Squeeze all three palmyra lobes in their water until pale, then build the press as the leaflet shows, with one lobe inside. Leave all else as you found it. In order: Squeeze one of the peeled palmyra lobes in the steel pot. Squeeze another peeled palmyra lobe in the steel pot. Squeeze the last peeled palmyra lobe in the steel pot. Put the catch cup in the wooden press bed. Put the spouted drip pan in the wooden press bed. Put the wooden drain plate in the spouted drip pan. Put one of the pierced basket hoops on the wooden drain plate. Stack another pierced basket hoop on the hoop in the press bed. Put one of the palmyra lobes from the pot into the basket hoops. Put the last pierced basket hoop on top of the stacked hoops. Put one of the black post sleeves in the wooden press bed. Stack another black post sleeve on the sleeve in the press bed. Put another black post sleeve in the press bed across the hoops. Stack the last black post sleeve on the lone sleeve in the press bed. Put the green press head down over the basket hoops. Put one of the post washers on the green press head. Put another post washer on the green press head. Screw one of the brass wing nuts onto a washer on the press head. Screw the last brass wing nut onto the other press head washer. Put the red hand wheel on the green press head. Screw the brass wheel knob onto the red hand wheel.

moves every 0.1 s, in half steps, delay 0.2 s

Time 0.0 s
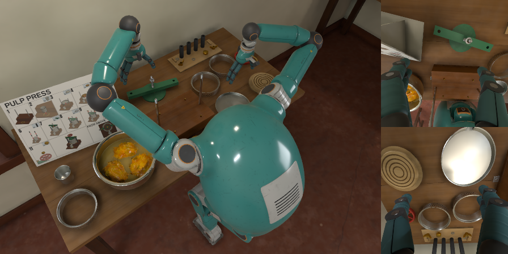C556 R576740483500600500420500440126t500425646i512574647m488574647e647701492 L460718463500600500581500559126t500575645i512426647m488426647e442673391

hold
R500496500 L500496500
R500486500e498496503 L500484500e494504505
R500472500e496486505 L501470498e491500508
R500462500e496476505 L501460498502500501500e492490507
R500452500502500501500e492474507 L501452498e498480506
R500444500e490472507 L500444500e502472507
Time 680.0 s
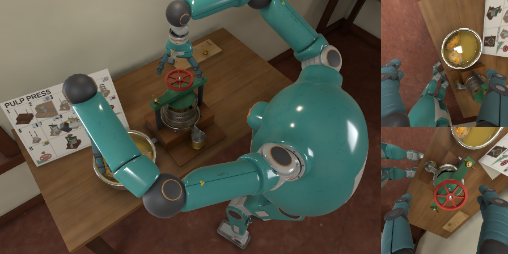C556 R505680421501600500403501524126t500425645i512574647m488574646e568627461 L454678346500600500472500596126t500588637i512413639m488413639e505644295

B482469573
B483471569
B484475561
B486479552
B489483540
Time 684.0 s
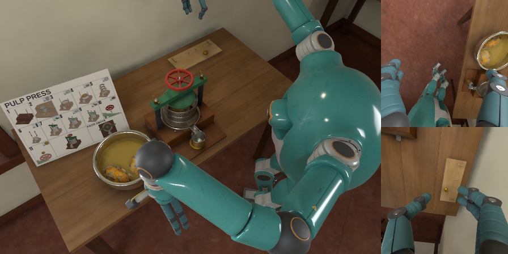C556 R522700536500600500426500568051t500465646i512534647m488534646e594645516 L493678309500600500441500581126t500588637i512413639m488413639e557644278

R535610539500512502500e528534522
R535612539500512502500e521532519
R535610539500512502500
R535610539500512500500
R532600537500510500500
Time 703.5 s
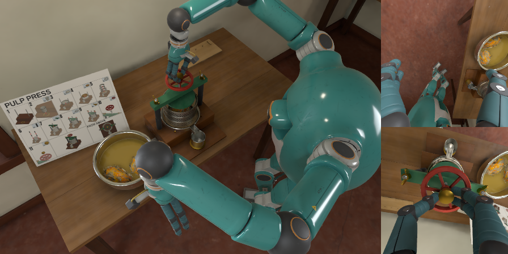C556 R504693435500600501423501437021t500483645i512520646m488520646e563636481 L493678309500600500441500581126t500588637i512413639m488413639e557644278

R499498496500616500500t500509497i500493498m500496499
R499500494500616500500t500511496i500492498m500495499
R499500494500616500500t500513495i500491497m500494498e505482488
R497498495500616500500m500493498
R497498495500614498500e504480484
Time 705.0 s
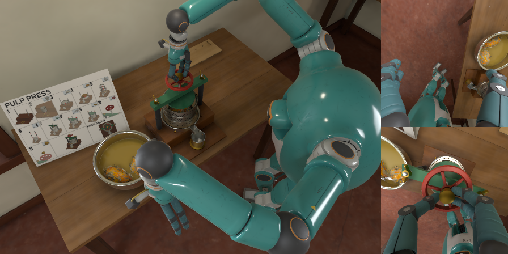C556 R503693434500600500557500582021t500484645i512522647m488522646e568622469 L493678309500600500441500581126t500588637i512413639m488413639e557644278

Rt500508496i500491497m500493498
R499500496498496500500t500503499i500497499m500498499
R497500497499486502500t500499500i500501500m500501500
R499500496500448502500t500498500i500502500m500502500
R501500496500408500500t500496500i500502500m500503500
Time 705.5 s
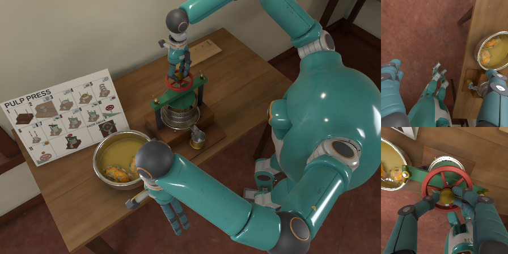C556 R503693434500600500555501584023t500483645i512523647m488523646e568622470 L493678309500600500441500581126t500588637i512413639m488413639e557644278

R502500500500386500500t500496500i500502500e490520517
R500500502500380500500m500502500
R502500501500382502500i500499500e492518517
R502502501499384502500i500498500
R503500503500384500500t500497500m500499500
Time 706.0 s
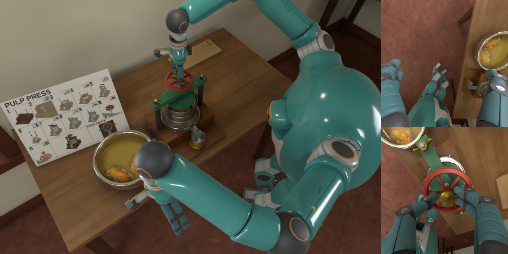C556 R503693434500600500462500592030t500479645i512526647m488527647e566627474 L493678309500600500441500581126t500588637i512413639m488413639e557644278

R503502503500384500500m500497500e493520514
R501500504500386500500t500497501
R501500504500384500500e497516511
R500500502500384502500
R499500504500384502500t500499500
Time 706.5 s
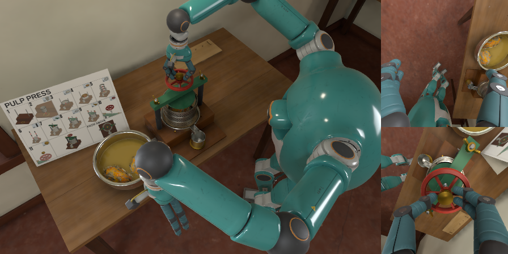C556 R504693434501600500401501511031t500476646i512524647m488524647e564632478 L493678309500600500441500581126t500588637i512413639m488413639e557644278

R499504504500386500500e491518506
R499500502500384500500
R498498500500384500500
R499500502500384500500e498514507
R497502503499384502500
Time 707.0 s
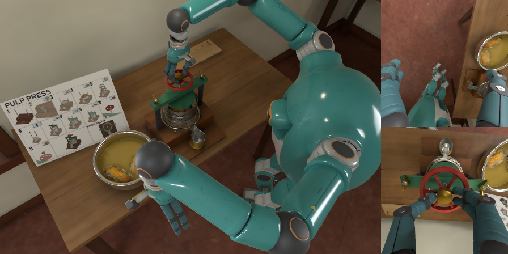C556 R504693435500600501443501418032t500475646i512524647m488524647e562638481 L493678309500600500441500581126t500588637i512413639m488413639e557644278

R496500501500384502500
R498500500500386500500e494514501
R498500499500386500500
R498500499500384502500
R498502499500384502500e494514501
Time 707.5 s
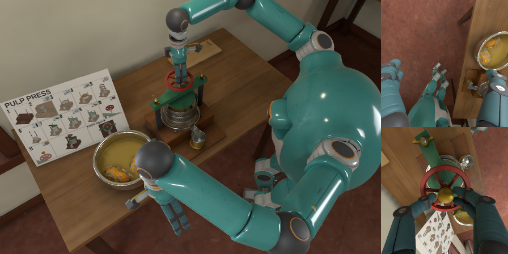C556 R503693435500600500544500410032t500475646i512524647m488524647e561641482 L493678309500600500441500581126t500588637i512413639m488413639e557644278

R500500498500384500500
R500500498500384500500e496510499
R499500496498384500500
R499500496499392502500
R500502500500432502500
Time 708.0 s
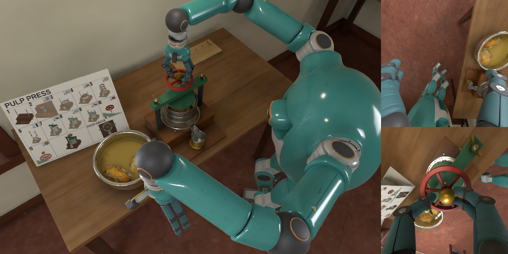C556 R502693434500600500600500496032t500475646i512524647m488524647e560645482 L493678309500600500441500581126t500588637i512413639m488413639e557644278

R500500500500474500500
hold
hold
R500500500500504500500t500504500i500495500m500496500
R500500500500506500500t500505500i500494500m500495500
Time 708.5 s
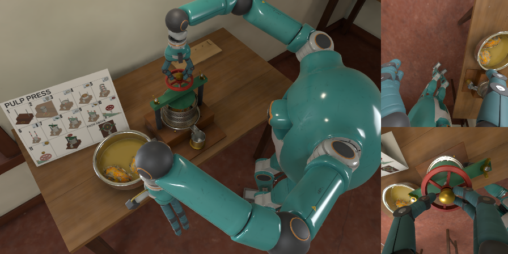C556 R503693434500600500596500526032t500475646i512524647m488524647e559647482 L493678309500600500441500581126t500588637i512413639m488413639e557644278

R500500500500506500500t500505500i500499500m500495500
R498500500500512500500t500505500i500500499m500500499e502492500
R496500501500550500500t500505500m500501499
R497500503500592500500t500505500
R499498502502610500500t500505500e505484497
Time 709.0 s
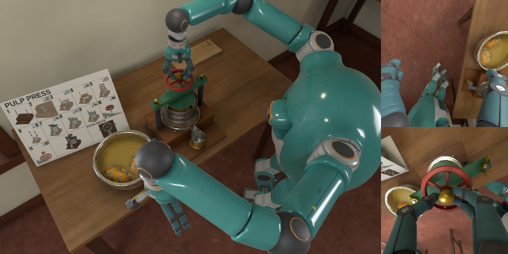C556 R502694434500600500600500508025t500482646i512523647m488523647e559646482 L493679309500600500441500581126t500588637i512413639m488413639e557645278

R501500504501614498500t500502499i500498499m500498499
R500500502500616498500t500506497i500493498m500493498
R500500502500616500500t500511495i500490497m500490497e508484500
R500500502500616500500t500513494i500489497m500489497
R502498501500616500500t500512495i500489497m500491498
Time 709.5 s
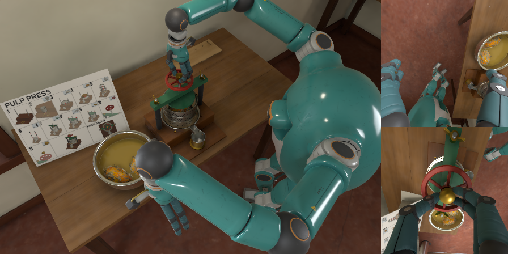C556 R503693436500600500557500418022t500484645i512523646m488523646e561642482 L493678309500600500441500581126t500588637i512413639m488413639e557644278

R502498501500616500500e505482497
R502498500500614498500
R501498498500614500500e507480494
R501498498500616500500
R500498498500616500500e506480492
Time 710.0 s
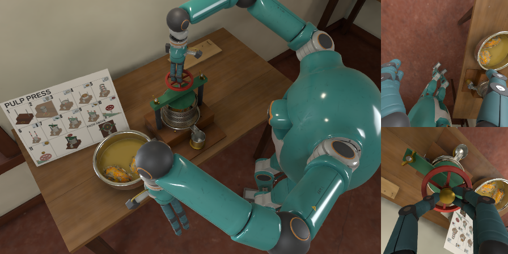C556 R504694436500600501456501410021t500484645i512522646m488521646e563638481 L493678309500600500441500581126t500588637i512413639m488413639e557644278

R500498498500616500500
R499498496500616500500
R499500496500616500500e508480492
R499498496500616500500
R497498495500616500500e507478486
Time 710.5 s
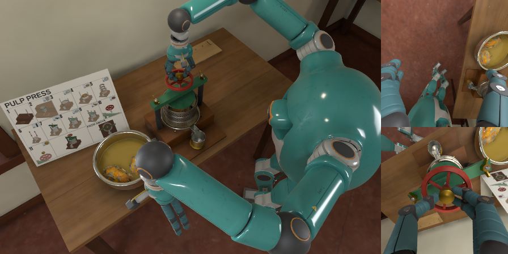C556 R505694435501600500400501495021t500483645i512522646m488521646e564633480 L493678309500600500441500581126t500588637i512413639m488413639e557644278

R497498495500616498500
R497498495500618500500e506478484
R495500495500616500500
R495500495500616500500e506478482
R495498495500616500500
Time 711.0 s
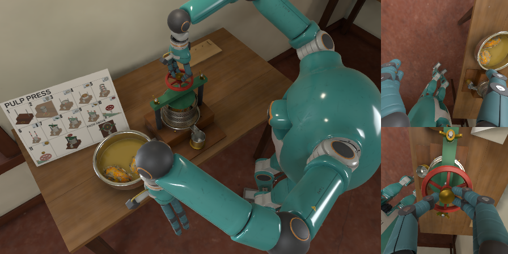C556 R504694434500600500448500585021t500483645i512522646m488521646e566628476 L493678309500600500441500581126t500588637i512413639m488413639e557644278

R495498495500616500500e507478478 Le498498500
R495500497500614498500
R495500497500608500500e509480479
R495500497500568500500
R498498499500524500500t500511496i500491498m500493498
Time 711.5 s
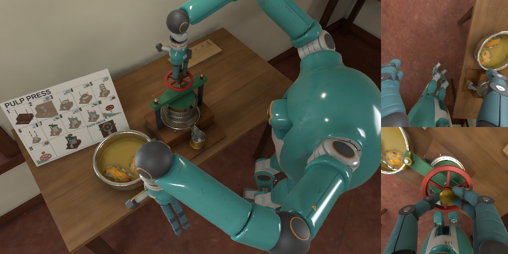C556 R503694434500600500548500588021t500484645i512523646m488522646e567623471 L493678309500600500441500581126t500588637i512413639m488413639e557644278

R500498498t500511495i500489497m500491497
hold
Rt500509497i500492498m500493499
R500500498498498500500t500503499i500497499m500498499
R498500499498488500500t500499500i500501500m500501500
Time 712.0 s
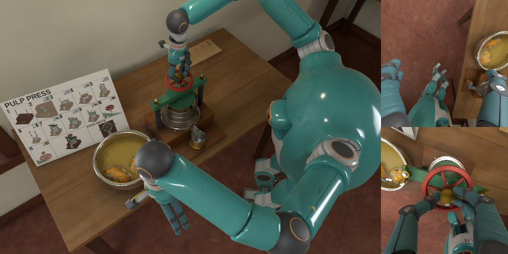C556 R503694434500600500557500582021t500485645i512523646m488522646e567623470 L493678309500600500441500581126t500588637i512413639m488413639e557644278

R500500500500448500500t500498500i500502500m500502500
R500500500500408502500t500496500i500503500m500503500e493514514
R502500500500388502500
R502500501500384500500m500502500
R503504503500384500500i500499500e492522518
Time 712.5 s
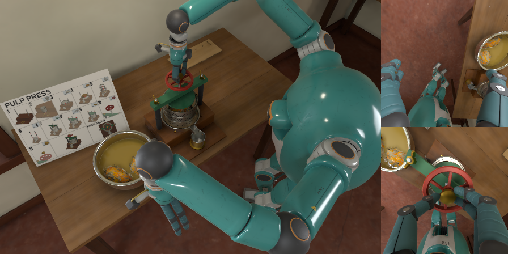C556 R503693434499600500504500600028t500481645i512527647m488526647e567625473 L493678309500600500441500581126t500588637i512413639m488413639e558644278

R503500503500384500500i500497500
R504498501500384500500t500495500m500498500
R503498503500384502500m500497500e495516514
R501502504499384502500
R501500504500384500500
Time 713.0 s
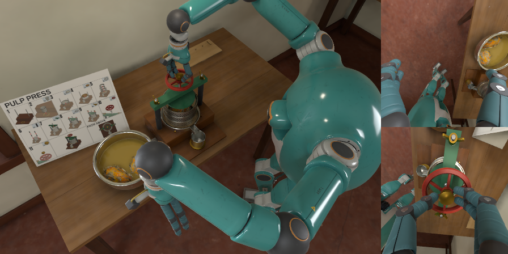C556 R504694434500600500414500551031t500477645i512525647m488526646e565631477 L493678309500600500441500581126t500588637i512413639m488413639e557644278

R499504504500384500500t500499500e494516508
R499500502500384500500
R499498502500384502500
R499500502500384502500
R499500502500384500500e493516504
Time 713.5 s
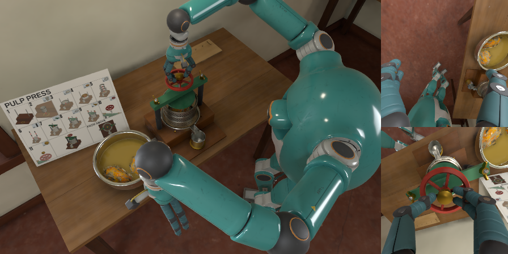C556 R504693435500600500414500449032t500475645i512524647m488524646e563636480 L493678309500600500441500581126t500588637i512413639m488413639e557644278

R499500502500384500500
R496500501500384500500e497514505
R496500501500384502500
R498500500500384502500
R498502500500384500500e494514501
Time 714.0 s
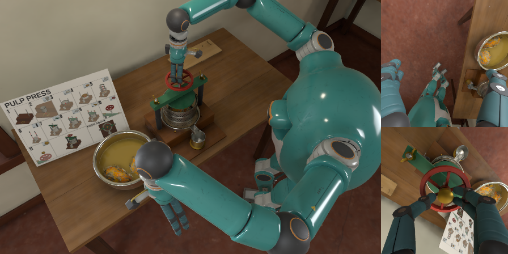C556 R503693435500600501504501400032t500475645i512524647m488524646e561640482 L493678309500600500441500581126t500588637i512413639m488413639e557644278

R498500500500384500500
R497500497500384500500e498510500
R499502496500384502500
R500500498500382502500
R500500498500384500500e496512501
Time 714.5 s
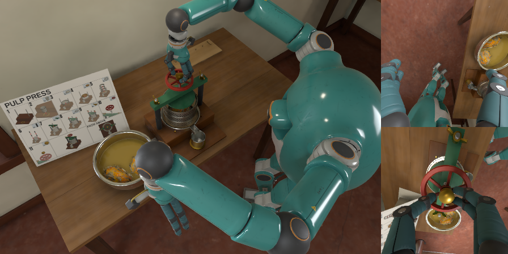C556 R503693435499600500590501456032t500475645i512524647m488524646e560644482 L493678309500600500441500581126t500588637i512413639m488413639e557644278

R500500498500392500500
R501500498500432500500
R500500498500476500500
hold
hold
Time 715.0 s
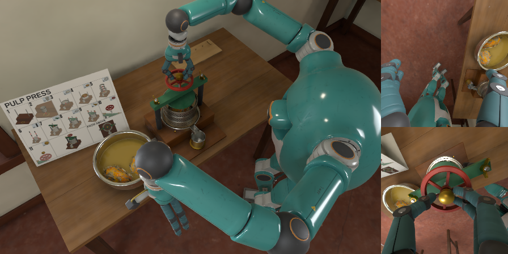C556 R503693434500600500596500527032t500475645i512524647m488524646e559647482 L493678309500600500441500581126t500588637i512413639m488413639e557644278

R500500502500502500500t500504500i500496500m500496500
R500500502500504500500t500505500i500495500m500495500
R500500500500506500500i500495500
R498500500500514500500t500505500i500499500m500501500
R498500500500550500500t500505500i500501500
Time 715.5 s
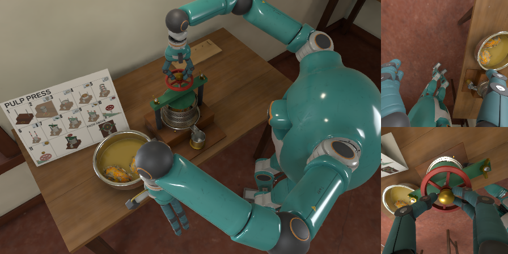C556 R503694434500600500597500525026t500479645i512522647m488522647e559647482 L493678309500600500441500581126t500588637i512413639m488413639e557644278

R496500501500590500500e506488500
R499500502500612500500t500501500i500498500m500498500
R501498504500616500500t500509496i500488496m500489497e506484500
R500500502500616498500t500519491i500479493m500480494
R500500502500616498500t500526486i500475490m500476491e506486499
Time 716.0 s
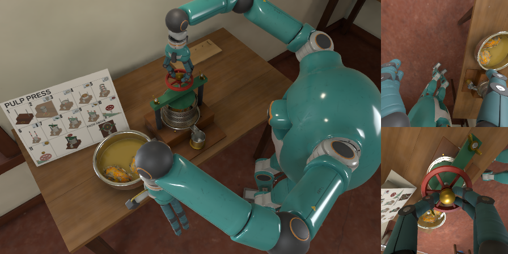C556 R503694435499600500586501450023t500483645i512522647m488523647e560644482 L493678309500600500441500581126t500588637i512413639m488413639e557644278

R500498502500616500500
R500498502500616500500i500476490e508480498
R500498502500616500500t500525487
R500498500500618500500
R500498500500616500500e507480494
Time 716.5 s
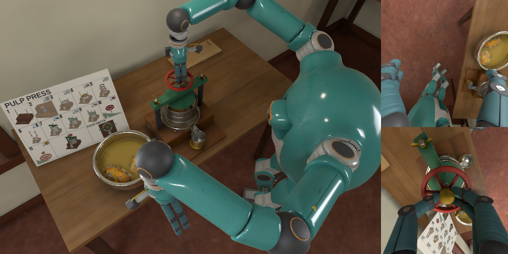C556 R504694436500600500497500400020t500484645i512521647m488521646e562640482 L493678309500600500441500581126t500588637i512413639m488413639e557644278

R500498500500616500500
R500498500500616498500
R498498499500614498500e504484491
R498498499500600500500
R498498499500586500500
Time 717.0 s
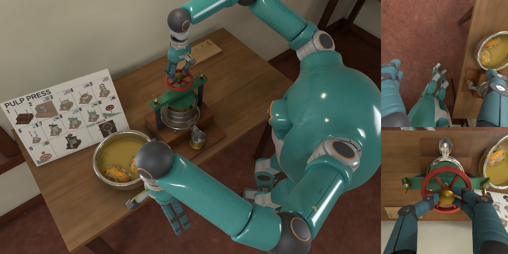C556 R505694435501600500411501454019t500484645i512520646m488520646e563636481 L493678309500600500441500581126t500588637i512413639m488413639e557644278

R498498500500578500500e505486495
R498498499500576500500
R498498499500576500500
R498498499500576500500e503484489
R498498499500578498500
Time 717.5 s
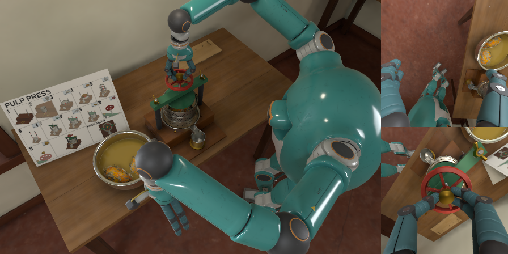C556 R505694435500600500403500526019t500483645i512520646m488520646e564633479 L493678308500600500441500581126t500588637i512413639m488413639e557645278

R498498499500576498500
R498498499500576500500
R498498499500574500500e503482487
R498498499500556500500
R498498499500538500500
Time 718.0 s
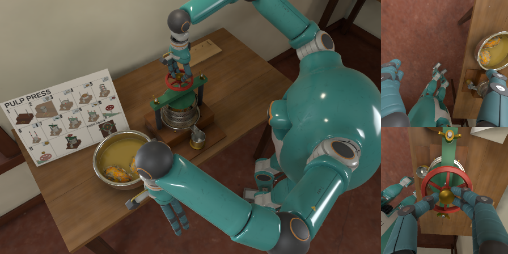C556 R504694434500600499442501582020t500483645i512520646m488520646e566629477 L493678309500600500441500581126t500588637i512413639m488413639e557644278

R502500501500486500500i500479492
hold
hold
hold
hold
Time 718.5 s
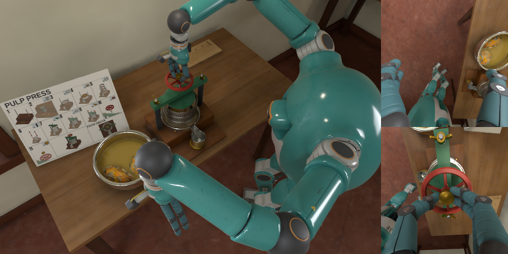C556 R504694434500600499445500583019t500483645i512518646m488521646e566629477 L493678309500600500441500581126t500588637i512413639m488413639e557644278

R502500501500514498500
R502500501500532498500
R502500500500538500500
R502500500500536500500e502488493
R504500501500524498500
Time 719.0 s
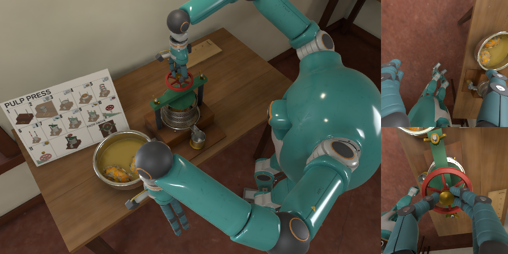C556 R503694434500600499461500592019t500484645i512517646m488521646e566628476 L493678309500600500441500581126t500588637i512413639m488413639e557644278

R506500500500512498500t500526486i500482492m500476491
hold
hold
R502500500500500500500
hold
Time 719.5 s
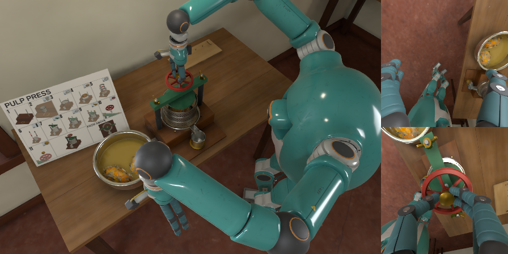C556 R503694434500600499470501596019t500484645i512517646m488522646e566627475 L493678309500600500441500581126t500588637i512413639m488413639e557644278

hold
hold
R500500500500500500500
hold
hold
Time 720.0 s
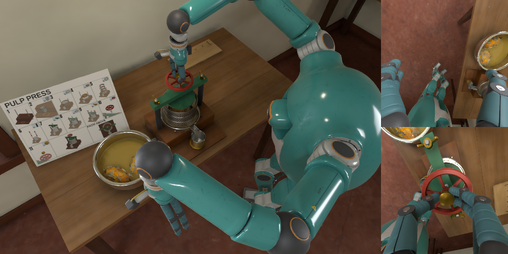C556 R503694434499600499469500595018t500484645i512516646m488522647e566628475 L493678309500600500441500581126t500588637i512413639m488413639e557644278

hold
Rt500525487i500484493m500477491
R502500501t500512495i500492497m500488496
R504498501500506498500t500499500i500501500m500500501
R507498502t500498500i500501500m500501500
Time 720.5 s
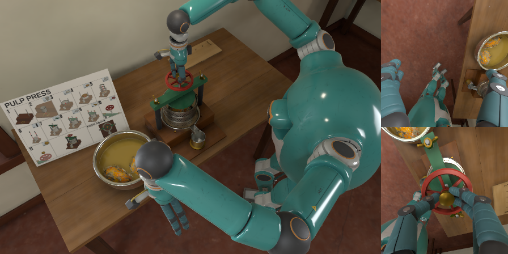C556 R503694434499600499469500595019t500484645i512517646m488522647e566628475 L493678309500600500441500581126t500588637i512413639m488413639e557644278

Rt500497500i500502500m500503500
Rt500497500i500503500m500503500
Rt500490500i500509500m500508500
Ri500510500m500505500
Ri500509500m500503500
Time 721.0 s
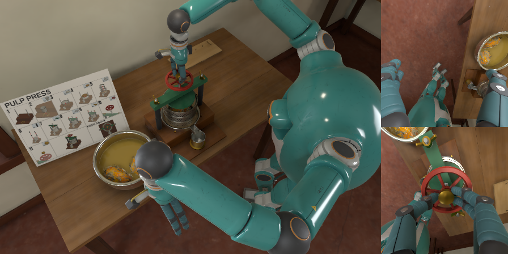C556 R504694434500600499471501596030t500478645i512523647m488526647e566627476 L493678309500600500441500581126t500588637i512413639m488413639e557644278

Ri500503500
hold
hold
Rt500499501
R500486500
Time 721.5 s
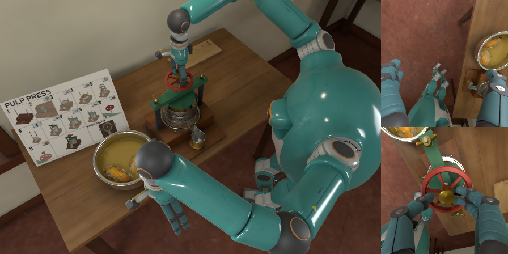C556 R504694434500600499471501596042t500471645i512530647m488529647e566627476 L493678309500600500441500581126t500588637i512413639m488413639e557644278

R500466500t500499500
R500440500
R502420500
R502414500e511472477
R500420500
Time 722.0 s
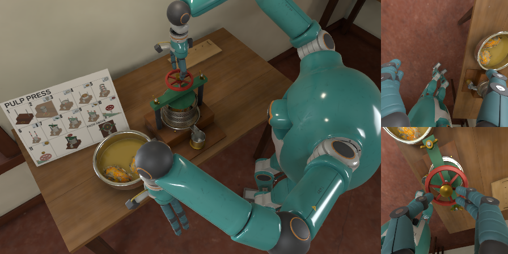C556 R504682434500600499471501596043t500470645i512530647m488529647e568624474 L493678309500600500441500581126t500588637i512413639m488413639e557644278

R500436498
R500452500
R500472500
R502488500
hold
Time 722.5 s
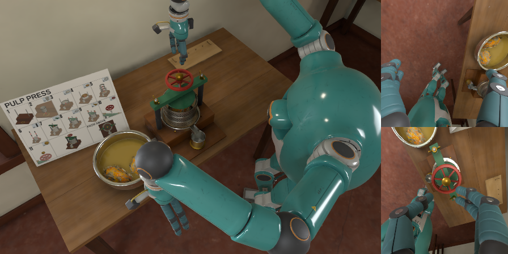C556 R504666434500600499471501596043t500470645i512530647m488529647e569620469 L493678309500600500441500581126t500588637i512413639m488413639e557644278

hold
hold
hold
hold
hold
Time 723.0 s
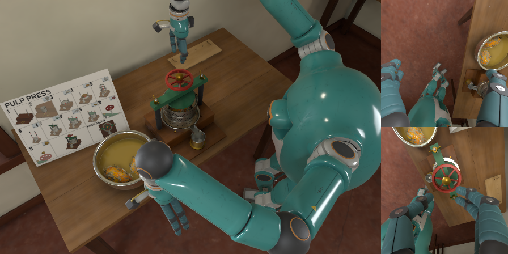C556 R504666434500600499471501596043t500470645i512530647m488529647e569620469 L493678309500600500441500581126t500588637i512413639m488413639e557644278

hold
hold
hold
hold
hold
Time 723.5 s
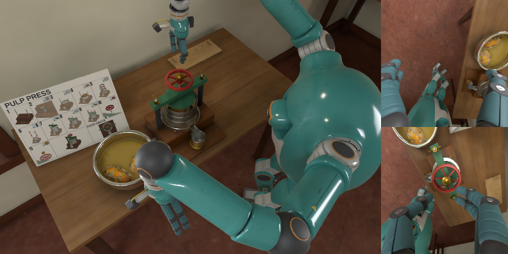C556 R504666434500600499471501596043t500470645i512530647m488529647e569620469 L493678309500600500441500581126t500588637i512413639m488413639e557644278

hold
hold
hold
hold
hold
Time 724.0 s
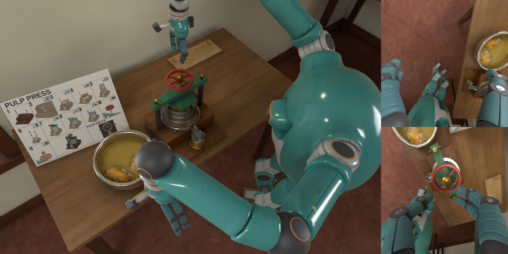C556 R504666434500600499471501596043t500470645i512530647m488529647e569620469 L493678309500600500441500581126t500588637i512413639m488413639e557644278

done
